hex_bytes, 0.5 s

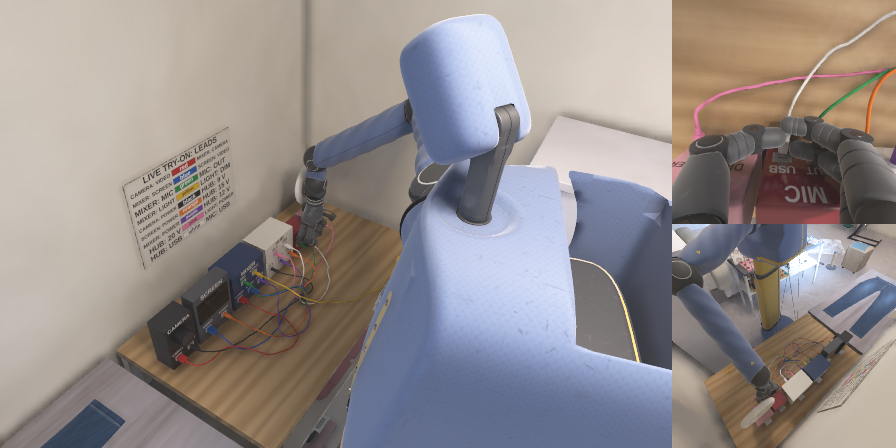R -37 1195 1427, -3 100 0, -51 -1 -86, 0, tips 0 -9 157, 15 5 160, -15 17 159. Base. Camera 1234, 3 61 79, 100 -4 0

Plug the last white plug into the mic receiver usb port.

79A7F67EC800800800FFB8008857B38007A97C380078F7CF800800800
